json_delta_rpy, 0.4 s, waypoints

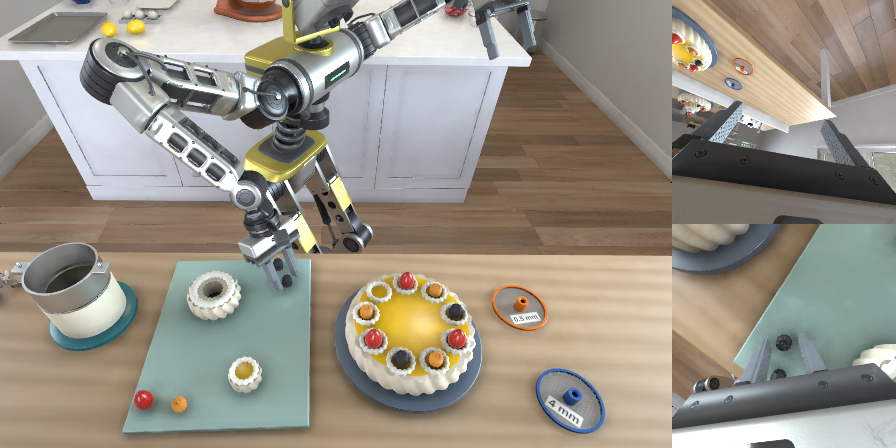R 252 -440 34, 37 -7 -93, -18 -98 0, 38. L 481 105 385, 56 -26 -79, 42 91 0, 110. Camera 599 -831 692, -36 62 -70, 86 51 1

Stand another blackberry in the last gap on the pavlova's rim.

{"right": {"position": {"x": 0.0, "y": 0.0, "z": 0.3}, "grip": 0.17}, "left": {"position": {"x": 0.1, "y": 0.1, "z": 0.0}, "rotation": {"roll": 0.0, "pitch": 0.0, "yaw": 0.1}}}
